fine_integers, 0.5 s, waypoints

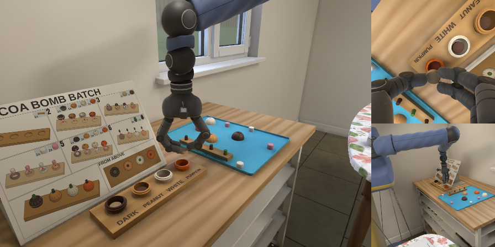R 684 97 82, 0 -1 -100, 58 82 -1, 16, tips 0 -21 159, 15 17 160, -15 18 160. Base. Camera 173 450 415, 76 -54 -37, -58 -81 -1
68369,9714,8186,-9472,-29942,167,1627,0,-2122,15895,1517,1702,16016,-1517,1809,16000,0,0,0

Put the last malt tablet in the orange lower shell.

68460,10204,6850,-9483,-29977,70,1281,0,-1910,15805,1517,1625,15972,-1517,1624,15932,1,3,5
